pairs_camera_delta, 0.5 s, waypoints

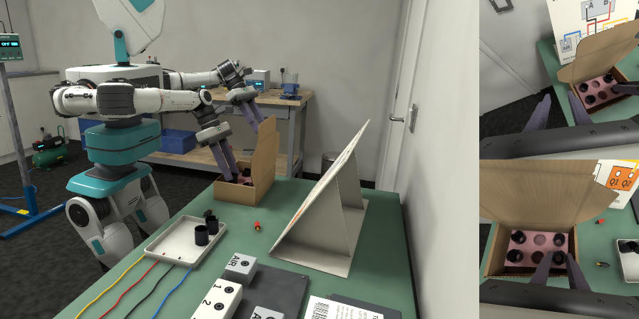R -25 49 1066, 39 92 9, -48 29 -82, 34. L 79 -117 1227, 49 87 -8, -60 27 -76, 43. Base. Camera 479, 0 -94 -33

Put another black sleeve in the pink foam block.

R: position x=+0 y=+23 z=+8 grip=+10 | L: position x=+0 y=-1 z=+0 | base forward=+0 left=+0 turn_left=+0.0
